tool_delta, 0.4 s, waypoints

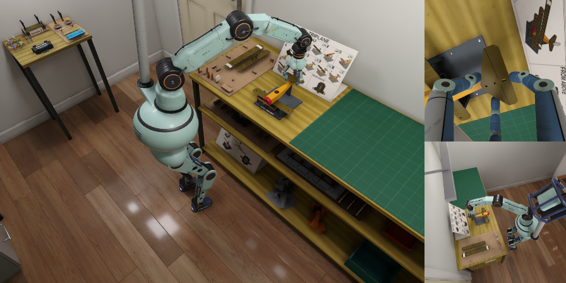R 396 1101 1342, 0 100 1, 99 0 -17, 55, tips 0 -36 146, 32 18 146, -29 17 146. Base. Camera 2016, -3 77 64, 100 4 0

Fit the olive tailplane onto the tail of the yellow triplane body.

R500501508500500500485t500503499i494496498m503499499 B500500500
